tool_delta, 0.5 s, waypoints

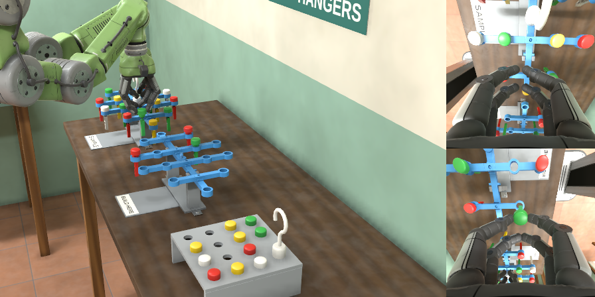R -231 547 1487, 0 100 -1, -92 0 -39, 19, tips 18 -17 147, 18 18 146, -18 7 142, -18 -5 142. L -265 575 1691, -1 100 0, 92 1 39, 3, tips 18 9 147, 18 -9 147, -18 -10 147, -18 10 147. Base. Camera 1584, 0 41 91, 100 0 0

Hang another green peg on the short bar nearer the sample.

R497499511500499500485t500514494i500479491m500492496r500508496 L499500500500500500499i500500500m500500500r500500500 B500500500
